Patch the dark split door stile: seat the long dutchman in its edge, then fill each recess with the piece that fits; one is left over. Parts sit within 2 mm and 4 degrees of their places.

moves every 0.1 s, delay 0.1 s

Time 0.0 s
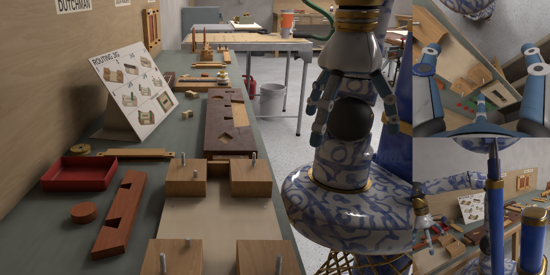C523 R553550379500600501528500404142t500418647i571541647m429541647e593489449

hold
R493501502500504500500t500506500i495497500m505497500
R483504504500510500500t500512500i490494500m510494500
R468508508500516500500t500511500i490494500m510494500
R453511511500520500500t500509499i491495499m509495499
R442514513500523500500t500506500i491495500m509495500
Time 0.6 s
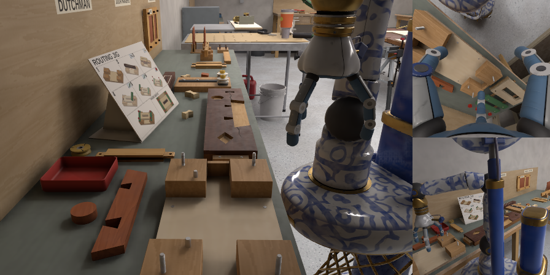C523 R540553382501600500507500400121t500431647i559534647m441534647e590489446

R438516515500526500500t500505500i490495500m510495500
R437517516500530500500t500506500i490494500m510494500
R437517515500532500500t500507500i491495500m509495500
R436518515501533500500t500508500i496498500m504498500
R436519515501533501500t500508500i497498500m503498500
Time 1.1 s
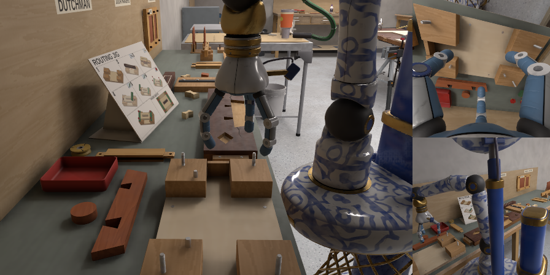C523 R511561389503600500460501409096t500440647i547527647m453527647e578489436

R436520515500534501500t500497500
R438520515500533501500t500504500i488493499m512493499
R438522515501533501500t500501500i499500500m501500500
R439524514501532500500i501500500m499500500
R441526514500529500500t500503500i505503500m495503500
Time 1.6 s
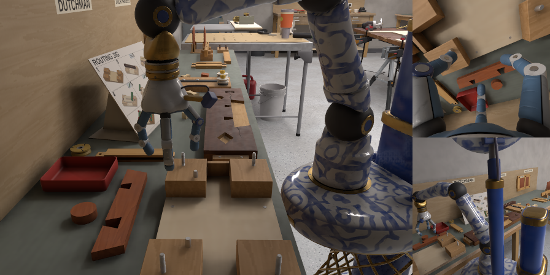C523 R474574398504600501411504454086t500445647i542525647m458525647e549501423

R443529514500528501500
R451530512501525501500
R462530508501521501500
R474528505500517501500
R485525502499511501500
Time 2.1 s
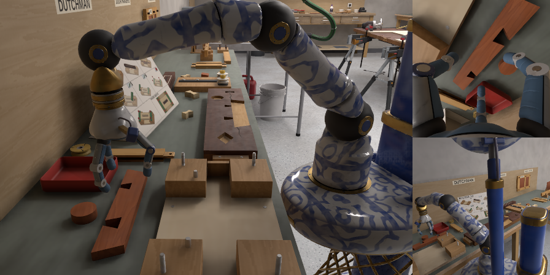C523 R452588404505600501400505492088t500448647i545526646m455526646e530516420

R494517501500506501500
R498509500
hold
R500500500
R501500500
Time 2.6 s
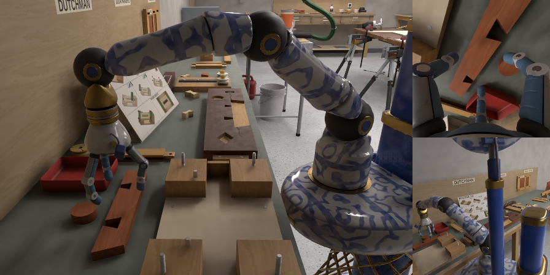C523 R450594404504600500400504500088t500448647i545526646m455526646e527520419

hold
hold
R500504501
R501511502
R501519503500501501500
R502524503
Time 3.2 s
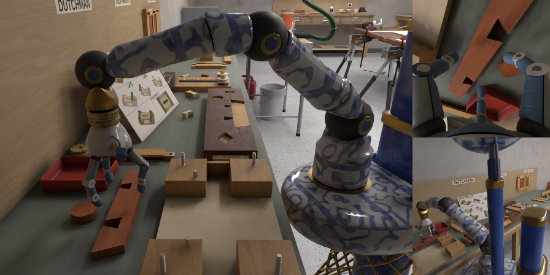C523 R450597405504600500400504500088t500448647i545526646m455526646e527520419

R502522502
R501516501
R500508500
R500503500
hold
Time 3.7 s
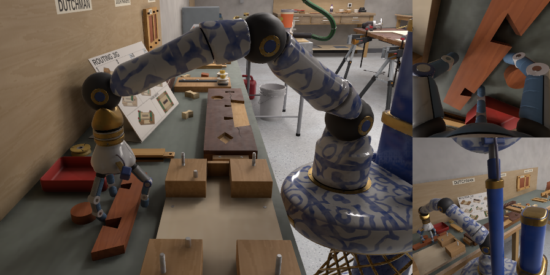C523 R450606405503600500400503500088t500448647i545526646m455526646e526521418

Rt500503500i497498500m503498500
Rt500505500i496497500m504497500
Rt500505500i496497500m504497500
Rt500505500i496497500m504497500
Rt500505500i496498500m504498500
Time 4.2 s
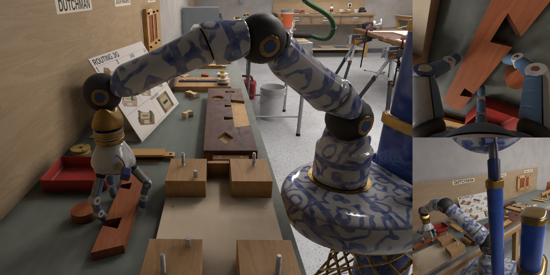C523 R450606405503600500400503500080t500452647i542524646m458524646e526521418

Rt500505500i496498500m504498500
Rt500501500i500501500m504498500
Ri501500500m504497500
Rm504497500
Rm504497500
Rm504497500
Rt500504499i496497499m503497499
Rt500509498i490494498m508494498
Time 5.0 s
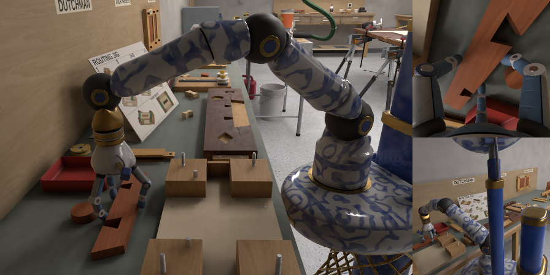C523 R450606405503600500400503500073t500454647i540523647m464522647e526521418

Rt500513497i485491497m513491496
Rt500513498i488492498
Rt500515497i491491498m510490497
Ri495491499m506489498
Rt500514498i496491499
hold
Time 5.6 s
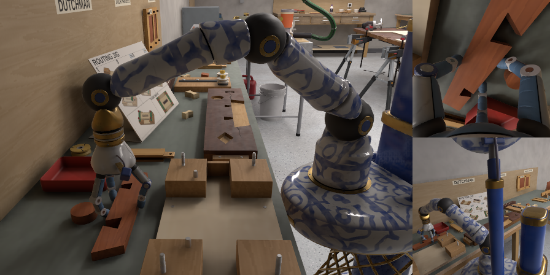C523 R450606405503600500400503500062t500455647i531521646m471520646e526521418

R500498500i497490499m504488498
R500491500
R500481500
R501469502t500515497i498490498m503488498
R503460505
R506454510
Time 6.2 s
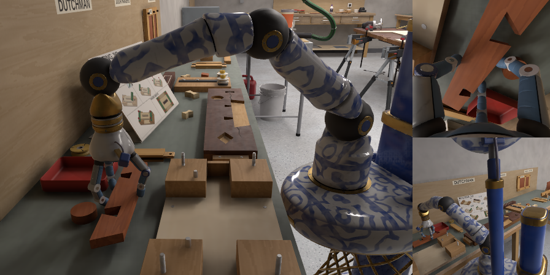C523 R451597406503600500400503500062t500454647i531520646m471519646e527519419

R510454517i500490498m502488498
R515460525
R519469532e521478512
R524479539
R528487545
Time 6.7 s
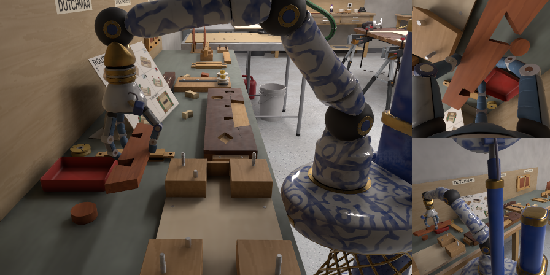C523 R458577418502600500400502500062t500454647i531519645m471518646e536509425

R532493553
R533498556
R534499558
R535499558500501499500
R534499557
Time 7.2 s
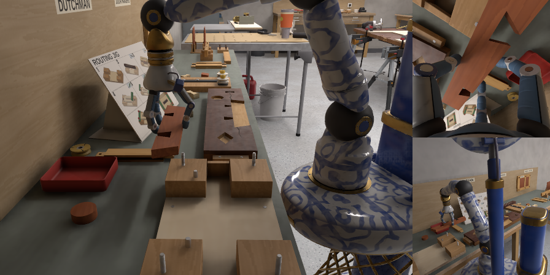C523 R476574447502600499400502501062t500454647i531519645m471518646e552497436

R535499558
R535499559
R535499558501501500500
R534499558
R534498559
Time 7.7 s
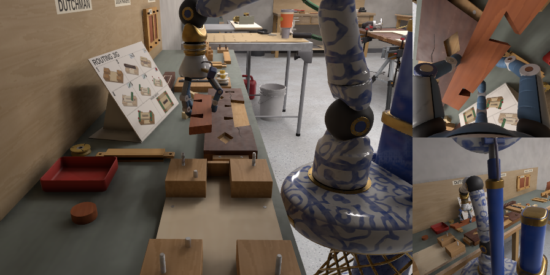C523 R497574481502600499400502502062t500454647i531519645m471518646e566491447

R533498558
R534499558
R535499558
R534499558
R534500558
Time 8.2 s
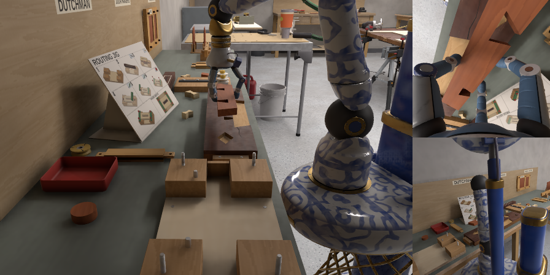C523 R513574508502600498400502502062t500454647i531519645m471518646e568491452

R533503557501501499500
R530508552
R526516546
R520526535
R515533525
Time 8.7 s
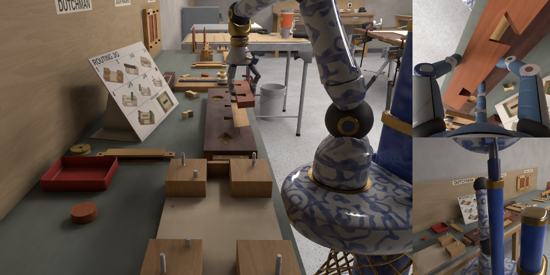C523 R531581537502600498400502503062t500453647i531519645m471518646e558497465

R507531512
R502525505
R500514501
R500505500501500500500i501491499m502489498
hold
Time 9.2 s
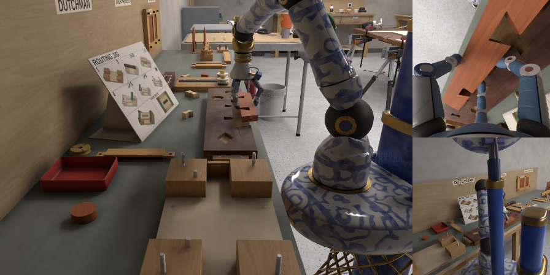C523 R533592540502600499400502503062t500453647i531519645m471518646e555499469

hold
hold
hold
R498500500
R496500500
R495501499
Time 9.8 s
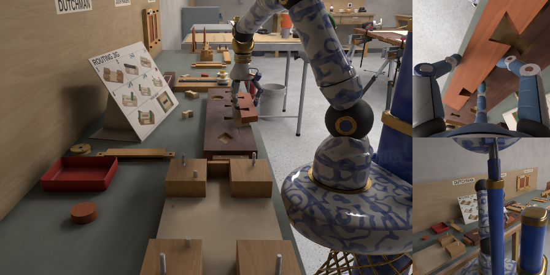C523 R532592540502600500400502503062t500453647i532519646m471518646e554499469

R495501499500500499500
R495502500
R494502500
R495501500
R495501500
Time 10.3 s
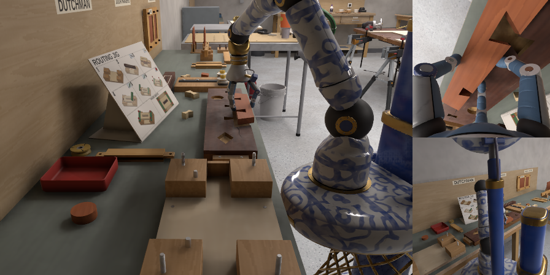C523 R529593540503600499400503503062t500453647i532519646m471518646e552500469

R495501500
R495501500500501499500
R496502499
R498503500
R500503500
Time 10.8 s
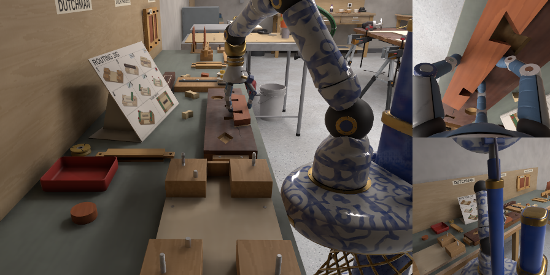C523 R527595540504600499400504504062t500453647i532519646m471518646e550502470

R501503500
R500503500
R500503500i499494499m504492498
R500503500t500508499i500496500m501495499
Rt500499500i501500500m499500500
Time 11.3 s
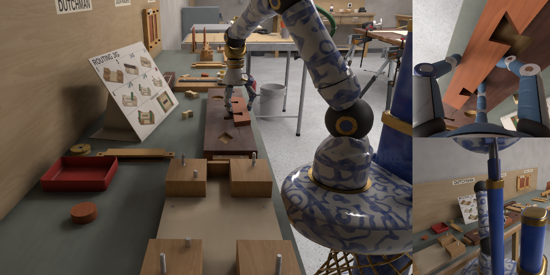C523 R527597540504600499400504504062t500453647i531519645m471519646e550502470

Ri501500500
R500500500t500499500i502501500m498501500
Rt500499500i503501500m497501500
Rt500498500i504502500m496502500
Rt500493500i512506501m486507501
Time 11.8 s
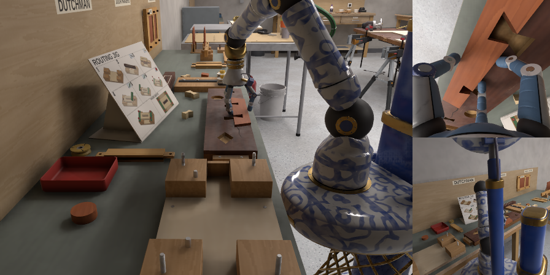C523 R527597540504600499400504504068t500450647i533520645m469520645e550502470

Rt500494500i514507501m483508501
Rt500498500i514507501m483507501
Rt500502500i510505500m487505500
R500497500t500505500i495497501m504497501
R500490500t500510499i490494500m510494500
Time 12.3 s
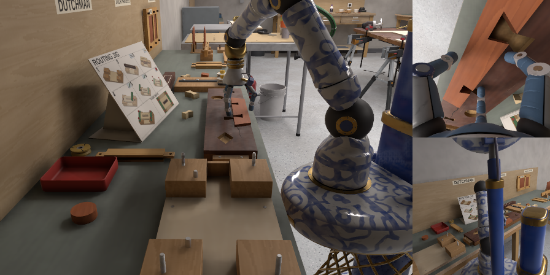C523 R527596540504600499400504504092t500447647i547527646m452527647e550502470

R498482498t500512500m511494500
R495477492500501500500t500507500i499500500m505497500
R489476484500502500500t500504499i495497499m505498499
R483477474500503500500t500501500i498499500m502500500
R476480464500503500500t500502500m502499500
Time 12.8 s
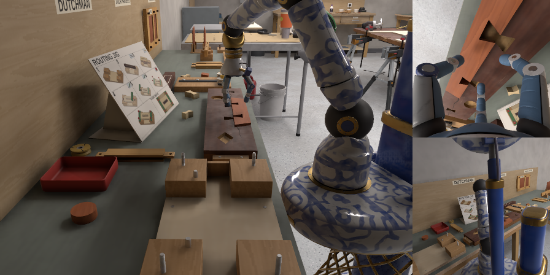C523 R523585534504600500400504507068t500458646i536521646m464521646e554498464

R470483455500504501500t500506499i494497499m507496499
R467487450499505501500t500501500i499500500m501499500
R465490447499505500500t500505499i493496499m506496499
R465493446500505500500t500499501i501500501m498501501
R465495446500505501500
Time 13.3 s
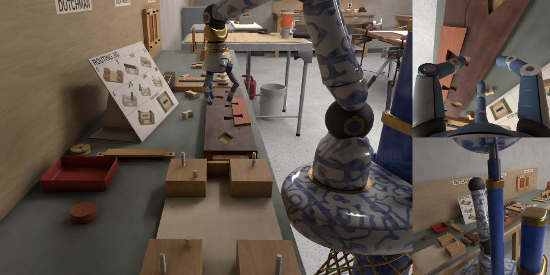C523 R505578508503600501401503515057t500463646i532518646m468518646e559494452

R464497446499506501500
R464498446499507501500t500499500i501501500
R464499446499507500500
R465499446500506500500
R464500446500506501500
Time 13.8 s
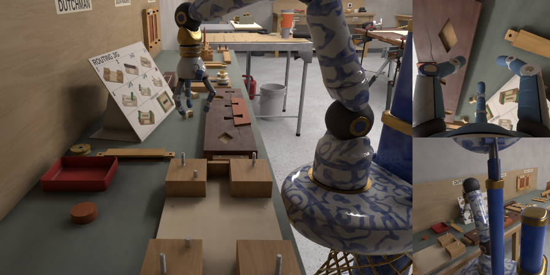C523 R486577479503600501404503527063t500461647i534520647m466520647e555495444

R464501446499507502500
R464502446499507501500
R465502447500506501500
R465503446500506501500
R465504446499507501500e474519476
